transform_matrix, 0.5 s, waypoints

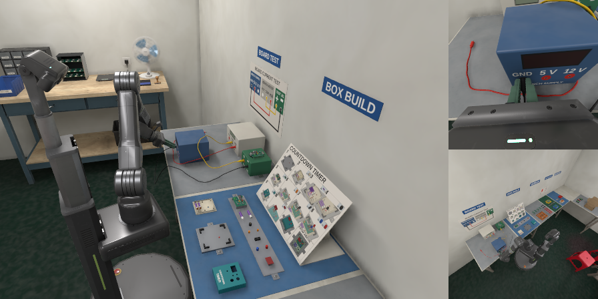R 391 359 903, 79 -20 -58, -25 -97 0, 10. Base. Camera -101 -1027 1715, 45 74 -50, 86 -52 1
matrix: 0.563 -0.250 0.788 0.391 -0.145 -0.968 -0.203 0.359 0.813 0.000 -0.582 0.903; gripper: 0.010
base: 0.000 0.000 0.000

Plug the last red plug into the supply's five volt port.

matrix: 0.569 -0.252 0.783 0.389 -0.146 -0.968 -0.206 0.360 0.809 0.003 -0.588 0.904; gripper: 0.030
